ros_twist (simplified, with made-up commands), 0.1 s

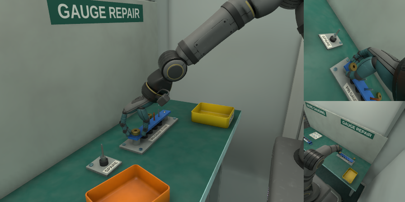R 522 110 849, -2 -1 -100, 96 29 -2, 31, tips 12 18 104, 21 62 105, 5 60 105. Base. Camera 199 551 1142, 48 -80 -35, -86 -51 -3

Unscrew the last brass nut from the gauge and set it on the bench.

twist: {linear: {x: 0.007, y: 0.000, z: 0.010}, angular: {x: -0.02, y: -0.06, z: -1.93}}
gripper: {position: 0.030}
thumb: {thumb_x: 0.000, thumb_y: 0.000, thumb_z: 0.000}
index: {index_x: 0.000, index_y: 0.000, index_z: 0.000}
middle: {middle_x: 0.000, middle_y: 0.000, middle_z: 0.000}
cmd_vel: {linear: {x: 0.000, y: 0.000}, angular: {z: 0.00}}
